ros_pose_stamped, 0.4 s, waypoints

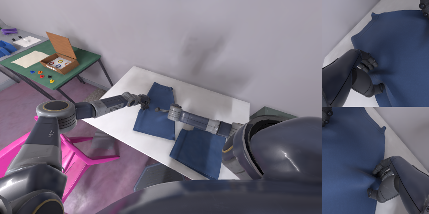R 463 -200 797, 1 0 -100, 89 -45 1, 39, tips 15 22 124, 21 76 125, 4 77 125, -13 73 122, -28 75 110. L 585 -29 797, 2 -1 -100, -72 70 -2, 46, tips 15 -16 124, 21 -77 125, 4 -77 125, -13 -77 122, -28 -80 109. Base. Head -15 56. Camera 101 -19 1480, 54 -14 -83, -26 -97 0
right_pose: {position: {x: 0.4626, y: -0.1996, z: 0.7974}, orientation: {x: 0.850, y: 0.526, z: 0.003, w: 0.004}}
right_gripper: {position: 0.0391}
right_thumb: {thumb_x: 0.0153, thumb_y: 0.0224, thumb_z: 0.1239}
right_index: {index_x: 0.0211, index_y: 0.0758, index_z: 0.1251}
right_middle: {middle_x: 0.0040, middle_y: 0.0773, middle_z: 0.1251}
right_ring: {ring_x: -0.0126, ring_y: 0.0730, ring_z: 0.1216}
right_little: {little_x: -0.0279, little_y: 0.0754, little_z: 0.1096}
left_pose: {position: {x: 0.5855, y: -0.0291, z: 0.7970}, orientation: {x: -0.390, y: 0.921, z: -0.007, w: 0.007}}
left_gripper: {position: 0.0456}
left_thumb: {thumb_x: 0.0150, thumb_y: -0.0164, thumb_z: 0.1241}
left_index: {index_x: 0.0212, index_y: -0.0766, index_z: 0.1251}
left_middle: {middle_x: 0.0039, middle_y: -0.0774, middle_z: 0.1252}
left_ring: {ring_x: -0.0126, ring_y: -0.0771, ring_z: 0.1219}
left_little: {little_x: -0.0280, little_y: -0.0800, little_z: 0.1095}
base: {forward: 0.0000, left: 0.0000, turn_left: 0.000}
head: {pan: -0.262, tilt: 0.976}

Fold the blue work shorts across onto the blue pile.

right_pose: {position: {x: 0.4621, y: -0.2001, z: 0.7937}, orientation: {x: 0.851, y: 0.526, z: 0.000, w: 0.004}}
right_gripper: {position: 0.0380}
right_thumb: {thumb_x: 0.0152, thumb_y: 0.0213, thumb_z: 0.1241}
right_index: {index_x: 0.0211, index_y: 0.0740, index_z: 0.1254}
right_middle: {middle_x: 0.0040, middle_y: 0.0756, middle_z: 0.1251}
right_ring: {ring_x: -0.0126, ring_y: 0.0700, ring_z: 0.1216}
right_little: {little_x: -0.0279, little_y: 0.0715, little_z: 0.1096}
left_pose: {position: {x: 0.5840, y: -0.0276, z: 0.7942}, orientation: {x: -0.391, y: 0.920, z: -0.003, w: 0.006}}
left_gripper: {position: 0.0519}
left_thumb: {thumb_x: 0.0149, thumb_y: -0.0116, thumb_z: 0.1251}
left_index: {index_x: 0.0212, index_y: -0.0810, index_z: 0.1262}
left_middle: {middle_x: 0.0039, middle_y: -0.0804, middle_z: 0.1262}
left_ring: {ring_x: -0.0126, ring_y: -0.0807, ring_z: 0.1219}
left_little: {little_x: -0.0280, little_y: -0.0821, little_z: 0.1095}
